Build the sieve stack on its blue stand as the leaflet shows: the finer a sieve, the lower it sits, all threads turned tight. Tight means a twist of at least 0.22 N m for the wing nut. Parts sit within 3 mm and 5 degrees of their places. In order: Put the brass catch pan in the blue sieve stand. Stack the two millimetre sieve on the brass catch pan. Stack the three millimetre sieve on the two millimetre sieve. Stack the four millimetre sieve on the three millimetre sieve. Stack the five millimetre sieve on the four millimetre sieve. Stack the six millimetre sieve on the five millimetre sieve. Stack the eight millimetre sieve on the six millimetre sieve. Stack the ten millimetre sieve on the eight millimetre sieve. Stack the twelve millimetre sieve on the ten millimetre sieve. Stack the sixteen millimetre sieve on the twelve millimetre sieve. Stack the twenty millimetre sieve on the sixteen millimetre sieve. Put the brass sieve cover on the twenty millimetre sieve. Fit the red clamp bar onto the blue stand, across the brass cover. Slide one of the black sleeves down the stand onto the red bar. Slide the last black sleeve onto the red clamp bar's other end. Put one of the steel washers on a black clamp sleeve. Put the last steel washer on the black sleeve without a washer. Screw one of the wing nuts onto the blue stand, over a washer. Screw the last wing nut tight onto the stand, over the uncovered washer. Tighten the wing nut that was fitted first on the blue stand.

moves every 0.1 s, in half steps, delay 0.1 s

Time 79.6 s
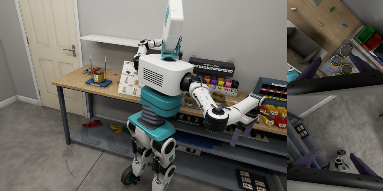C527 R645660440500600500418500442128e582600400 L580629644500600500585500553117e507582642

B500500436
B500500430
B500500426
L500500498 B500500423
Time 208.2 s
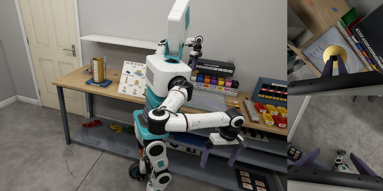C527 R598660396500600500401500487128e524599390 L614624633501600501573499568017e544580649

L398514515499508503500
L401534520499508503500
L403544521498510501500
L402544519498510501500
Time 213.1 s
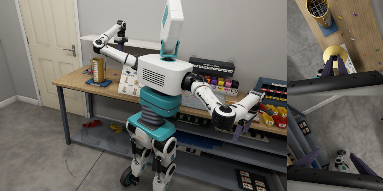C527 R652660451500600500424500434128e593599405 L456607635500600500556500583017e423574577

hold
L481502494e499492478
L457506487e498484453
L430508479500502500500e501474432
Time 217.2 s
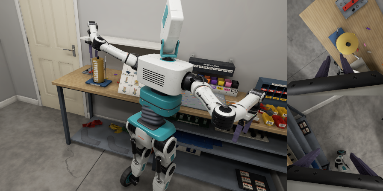C527 R652660451500600500424500434128e593599405 L397613636499600501570500571041e425568572

L581484450498500498500
L595482468e503498458
L597484478
L601484484
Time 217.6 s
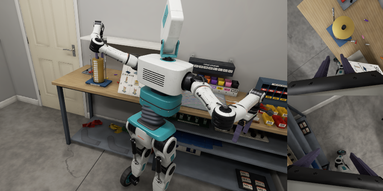C527 R652660451500600500424500434128e593599405 L414610626499600501570500571044e424568556

L602482489
L601482495
L600482503
L597482512498504498500
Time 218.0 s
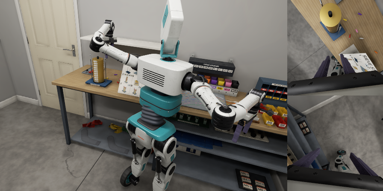C527 R652660451500600500424500434128e593599405 L438606624499600501570500571044e427564554

L592484520498508498500
L572488521500508498500
L550490516500508498500
L527494507500506498500
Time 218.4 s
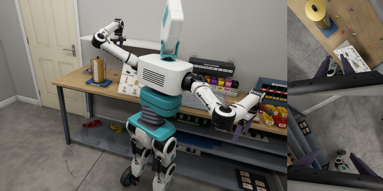C527 R652660451500600500424500434128e593599405 L454603627499600500574501567044e428560561

hold
hold
hold
hold
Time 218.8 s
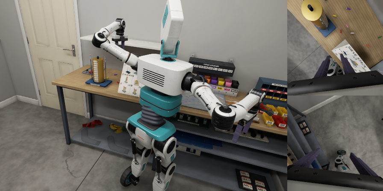C527 R652660451500600500424500434128e593599405 L455603628500600500575500566044e428560561

L500498502
hold
L500498502
hold
L500500500
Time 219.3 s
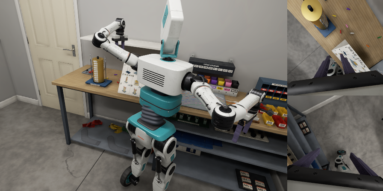C527 R652660451500600500424500434128e593599405 L455603628500600500575500566044e428559562

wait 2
B500500495
B500500487
B500500478
L502500500 B500500470
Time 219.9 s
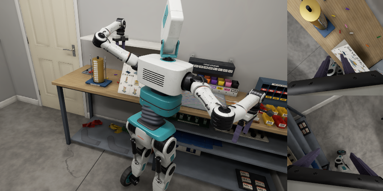C527 R651660449500600500423500436128e591599404 L457603629500600500576500565044e429559564

R500500498 B500500461
B500500453
R498500498 B500500446
L502500502 B500500440
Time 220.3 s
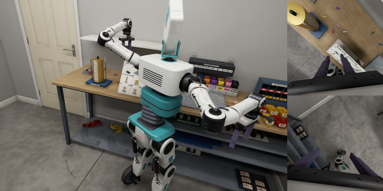C527 R643660436500600500417500445128e578599398 L471603637500600500583500556044e436559575

B500500434
B500500429
B500500425
L500500500500502500500 B500500422
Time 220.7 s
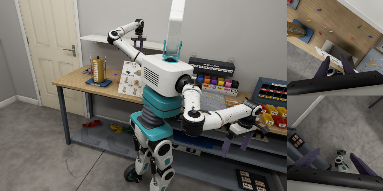C527 R625660416500600500407500462128e554599392 L497603647500600500592500539044e450559594

B500500420
B500500419
B500500419
B500500420
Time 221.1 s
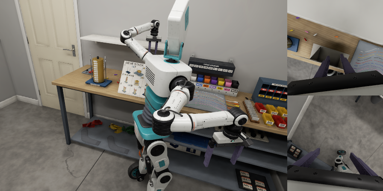C527 R599660396500600500401500486128e524599390 L530603652500600500599500514044e472559611

B500500422
B500500425
B500500429
B500500434
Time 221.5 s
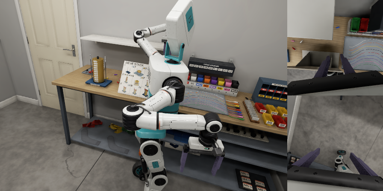C527 R566660383500600500401500512128e489599398 L567603648500600500599500488044e503559625

B500500439
B500500446
B500500453
L497500500 B500500461
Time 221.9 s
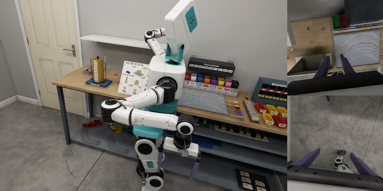C527 R545660379500600500404500528128e474599405 L588603641500600500596500472044e518559628

B500500469
R502500501 B500500477
B500500486
R503500499 L499500502500498500500
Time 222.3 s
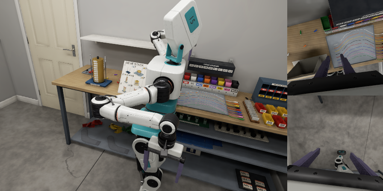C527 R531660379500600500408500538128e463599411 L601603634500600500593500462044e530559629

hold
hold
hold
hold
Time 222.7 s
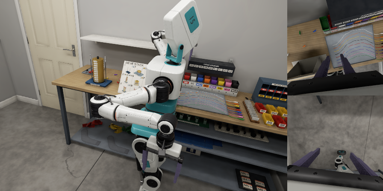C527 R531660379500600500408500538128e463599411 L601603634500600500593500463044e530559629

B499500500
B495500500
B490500500
B485500499
B480500499
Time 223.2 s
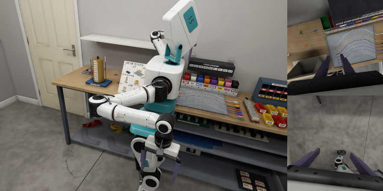C527 R528660380500600500408500538128e461599412 L598603635500600500593500463044e528559629

B475500499
B470500499
B466500499
B461500498
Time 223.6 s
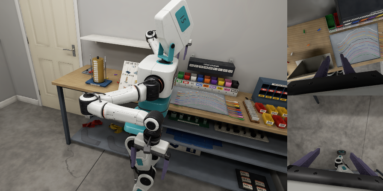C527 R514660383500600500408500539128e447599416 L586603638500600500593500462044e515559633

B457500498
B453500498
B450500499
B446500498
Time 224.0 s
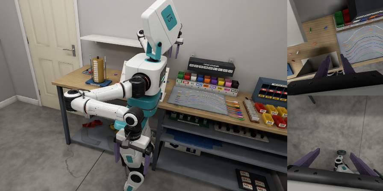C527 R497660388500600500408500539128e432599420 L570603643500600500592500462044e501559637

B443500498
B440500498
B437500498
B434501497
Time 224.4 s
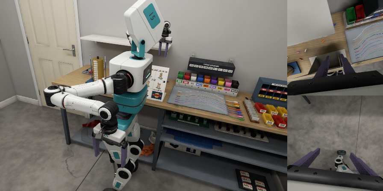C527 R471660395500600500408500540128e408599427 L546603649500600500592500461044e478559644

B432501497
B430500497
B428500497
B427500498
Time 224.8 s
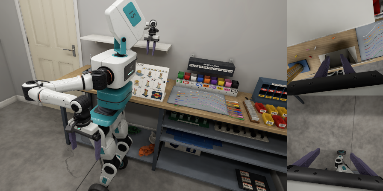C527 R441660403500600500409500541128e379599436 L518603657500600500592500460044e451559652

B427500498
B426500497
B426500497
B426500497
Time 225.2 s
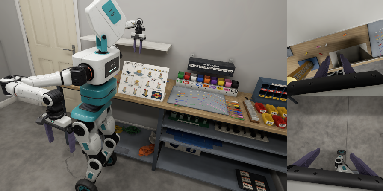C527 R409660413500600500409500541128e347599446 L488603666500600500592500460044e421559661

B426500497
B426500497
B428500498
B430501498
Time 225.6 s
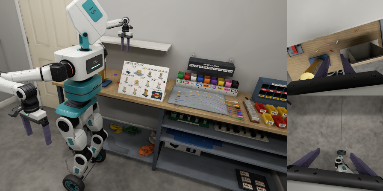C527 R377660422500600500409500542128e315599456 L458603675500600500591500459044e390559671

B431501497
B433500497
B435500498
B438500498
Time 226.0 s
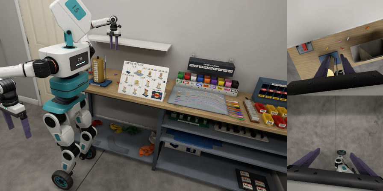C527 R347660432500600500410500543128e285599466 L430603683500600500591500458044e362559680

B441500498
B445500498
B448500498
B452500498
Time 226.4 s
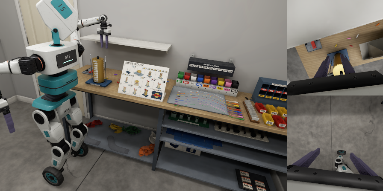C527 R320660440500600500410500543128e254599476 L404603692500600500591500458044e333559690

B456500498
B460500498
B464500499
B468500499
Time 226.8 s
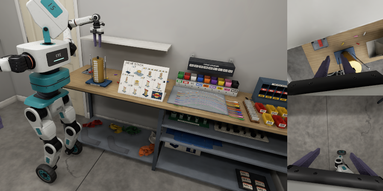C527 R302660446500600500410500544128e237599482 L388603697500600500590500457044e317559695

B473500499
B478500499
B482500499
B487500499
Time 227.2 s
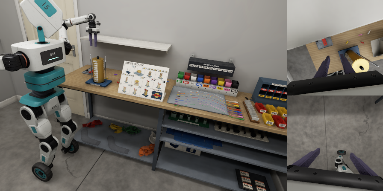C527 R293660449500600500410500544128e229599485 L379603700500600500590500457044e309559698

B493500500
B498500502
B500500509
B500500523
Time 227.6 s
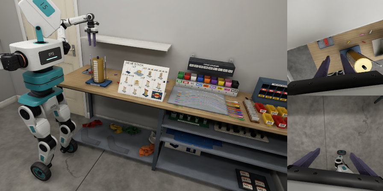C527 R291660450500600500410500544128e225599486 L376603701500600500590500457044e305559699

R500500500 L497500501 B500500539
R502500501 L496500502 B500500552
B499500561
B499500567
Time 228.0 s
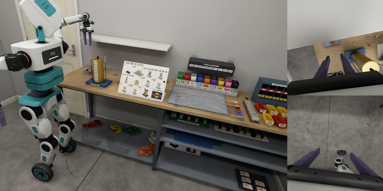C527 R308660450500600500405500532128e236599478 L360603709500600500595500469044e293559699

R500500500 B500500570
B500500569
L500500500 B500500564
B500500556
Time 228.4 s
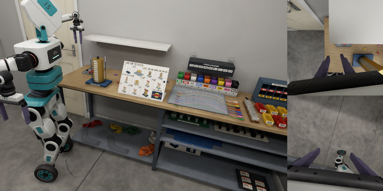C527 R339660455500600500400500509128e265599465 L330603720500600500600500492044e264560693

L500500500 B500500544
B500500530
R499500498 B500500515
R497500499 L504500499
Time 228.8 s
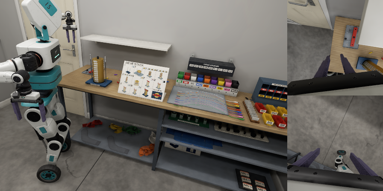C527 R351660459500600500400500499128e276599462 L316603722500600500600500502044e254560689

hold
L500500500
hold
hold
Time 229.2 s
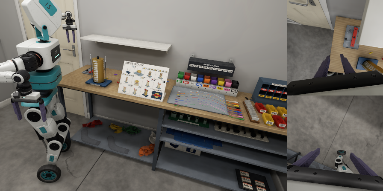C527 R351660459500600500400500499128e276599462 L317603722500600500600500502044e253559689

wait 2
R500506500e500506500 L500506500e500506500
R500520500e500520500 L500520500e500520500
R500536500e500534500 L500536500e500536500
R500548500e500542500 L500548500e498546501
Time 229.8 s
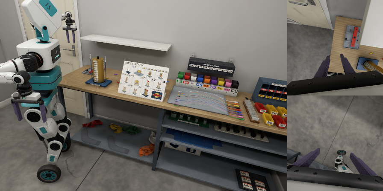C527 R351663459500600500400500499128e276603462 L316606722500600500600500502044e253564689

R500552500e500544500 L500552500e498546501
R500546500e500542500 L500546500e500542500
R500542500e500542500 L500542500e500542500
R500538500e500542500 L500538500e500542500
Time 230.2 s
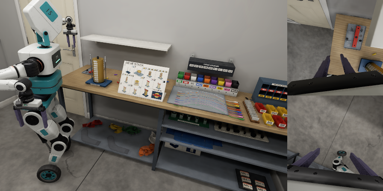C527 R351674459500600500400500499128e276613463 L316617722500600500600500502044e253573689

R500530500e502542499 L500530500e503538501
R500514500e502526499 L500514500e504522499
Le502506499
L500500500
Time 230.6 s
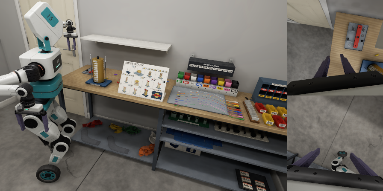C527 R351679459500600500400500499128e276618463 L316622722500600500600500502044e253579689

hold
R500502500
L500504500500500500506
L496520498500506500500
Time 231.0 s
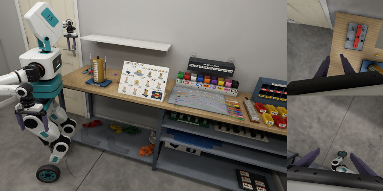C527 R351679459500600500400500499128e276618462 L316622722500600500600500502044e253579689

L489542495500512500500
L489568491500520500500
L495590484500526500500
L507600478500524500500
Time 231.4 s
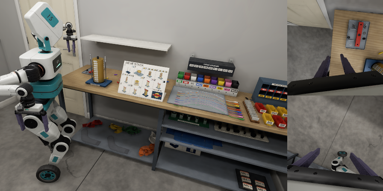C527 R351679459500600500400500499128e276618462 L315631721500600500600500493044e250584689

L521602474500518500500
L536598471500516500500
L546592472500516500500
L560584475500512500500
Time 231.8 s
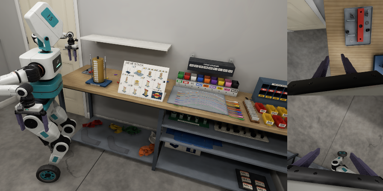C527 R351679459500600500400500499128e276618462 L319653715500600500597501478050e248592692

L572578479499510498500
L583566488
L593552499
L595538521502498499500
